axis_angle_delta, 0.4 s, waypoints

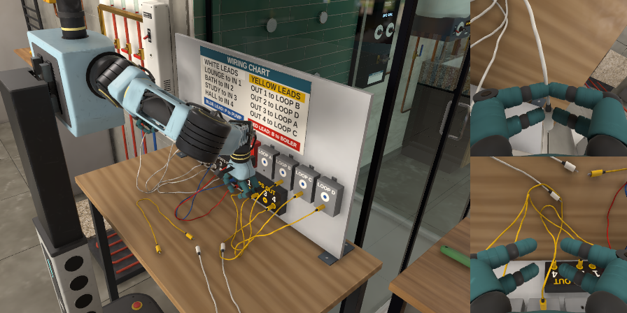R 359 -340 204, 4 0 -100, 0 100 0, 25, tips 19 -20 109, 19 21 109, -19 20 109, -19 -20 109. L 374 284 172, 3 2 -100, -41 91 0, 0, tips 19 5 107, 19 -5 106, -19 -11 107, -19 11 107. Base. Camera -268 -1089 884, 55 68 -49, 78 -62 1

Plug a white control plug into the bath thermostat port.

right position: 0.0 0.0 0.0; rotation: 1.00 0.07 0.05 0.1; gripper: 2.5; thumb: 0.0 0.0 0.0; index: 0.0 0.1 0.0; middle: 0.0 0.0 0.0; ring: 0.0 0.0 0.0
left position: 7.2 -0.4 0.9; rotation: 0.00 0.03 -1.00 23.7; thumb: 0.0 -1.0 -0.9; index: 0.0 1.6 -1.4; middle: 0.0 1.8 -1.5; ring: 0.0 -1.8 -1.6
base: 0.0 0.0 0.0
